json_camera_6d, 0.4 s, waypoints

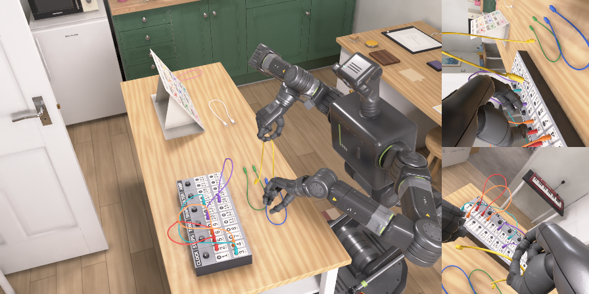R 161 -22 1412, 6 77 64, -93 27 -24, 0, tips 18 40 106, 19 52 108, 7 45 62, -10 43 56, -22 42 51. L 160 189 1378, -57 74 37, 29 60 -75, 24, tips 15 -27 125, 23 -67 125, 6 -66 125, -10 -40 66, -21 -39 59. Base. Camera 1213, -6 -77 -63
{"right": {"position": [0.161, -0.022, 1.412], "rotation": [0.357, 0.578, -0.734, -0.932, 0.273, -0.238], "gripper": 0.000, "thumb": [0.018, 0.040, 0.106], "index": [0.019, 0.052, 0.108], "middle": [0.007, 0.045, 0.062], "ring": [-0.010, 0.043, 0.056], "little": [-0.022, 0.042, 0.051]}, "left": {"position": [0.160, 0.189, 1.378], "rotation": [0.772, 0.318, 0.551, 0.289, 0.597, -0.749], "gripper": 0.024, "thumb": [0.015, -0.027, 0.125], "index": [0.023, -0.067, 0.125], "middle": [0.006, -0.066, 0.125], "ring": [-0.010, -0.040, 0.066], "little": [-0.021, -0.039, 0.059]}, "base": [0.000, 0.000, 0.000]}

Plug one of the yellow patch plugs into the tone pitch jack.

{"right": {"position": [0.161, -0.025, 1.414], "rotation": [0.356, 0.577, -0.735, -0.932, 0.272, -0.238], "gripper": 0.000, "thumb": [0.021, 0.060, 0.092], "index": [0.023, 0.033, 0.093], "middle": [0.007, 0.045, 0.063], "ring": [-0.011, 0.042, 0.056], "little": [-0.022, 0.042, 0.051]}, "left": {"position": [0.160, 0.187, 1.380], "rotation": [0.772, 0.319, 0.550, 0.288, 0.596, -0.749], "gripper": 0.024, "thumb": [0.015, -0.027, 0.125], "index": [0.023, -0.067, 0.125], "middle": [0.006, -0.066, 0.125], "ring": [-0.010, -0.040, 0.066], "little": [-0.021, -0.040, 0.059]}, "base": [0.005, 0.069, 0.117]}
